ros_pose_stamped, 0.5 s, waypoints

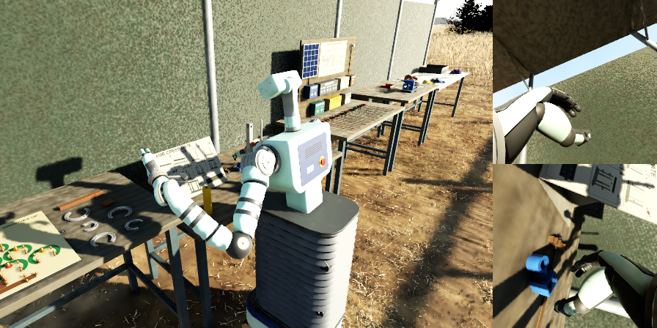R 668 -334 84, 48 -50 -72, 76 64 6, 53, tips 13 6 105, 20 72 105, 6 72 105. L 352 511 455, 89 -39 -22, -33 -24 -91, 33, tips 13 -17 104, 20 -62 105, 6 -62 105. Base. Camera -591 1046 883, 60 -69 -41, -76 -65 -2
right_pose: {position: {x: 0.6677, y: -0.3345, z: 0.0841}, orientation: {x: 0.400, y: 0.837, z: -0.132, w: 0.349}}
right_gripper: {position: 0.0529}
right_thumb: {thumb_x: 0.0127, thumb_y: 0.0065, thumb_z: 0.1048}
right_index: {index_x: 0.0201, index_y: 0.0721, index_z: 0.1055}
right_middle: {middle_x: 0.0057, middle_y: 0.0718, middle_z: 0.1051}
left_pose: {position: {x: 0.3517, y: 0.5106, z: 0.4547}, orientation: {x: -0.538, y: 0.565, z: -0.577, w: 0.242}}
left_gripper: {position: 0.0326}
left_thumb: {thumb_x: 0.0127, thumb_y: -0.0168, thumb_z: 0.1045}
left_index: {index_x: 0.0203, index_y: -0.0619, index_z: 0.1053}
left_middle: {middle_x: 0.0058, middle_y: -0.0621, middle_z: 0.1053}
base: {forward: 0.0000, left: 0.0000, turn_left: 0.000}

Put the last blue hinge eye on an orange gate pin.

right_pose: {position: {x: 0.6750, y: -0.3281, z: 0.0749}, orientation: {x: 0.377, y: 0.844, z: -0.153, w: 0.350}}
right_thumb: {thumb_x: 0.0128, thumb_y: 0.0061, thumb_z: 0.1048}
right_index: {index_x: 0.0201, index_y: 0.0727, index_z: 0.1055}
right_middle: {middle_x: 0.0057, middle_y: 0.0720, middle_z: 0.1051}
left_pose: {position: {x: 0.3516, y: 0.5108, z: 0.4546}, orientation: {x: -0.538, y: 0.565, z: -0.577, w: 0.242}}
left_gripper: {position: 0.0327}
left_thumb: {thumb_x: 0.0127, thumb_y: -0.0169, thumb_z: 0.1045}
left_index: {index_x: 0.0203, index_y: -0.0612, index_z: 0.1053}
base: {forward: 0.0001, left: 0.0000, turn_left: 0.000}
